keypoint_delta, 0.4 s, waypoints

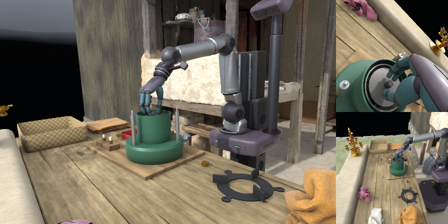R -62 163 869, 0 100 1, -73 0 -69, 26, tips 15 26 124, 23 67 126, 6 67 125, -10 40 66, -21 39 59. Base. Camera 347, -1 19 98, 100 4 0

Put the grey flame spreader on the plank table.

R500501499493500494507500507t500504500i500494500m500495500r500500500l500500500 B500500500
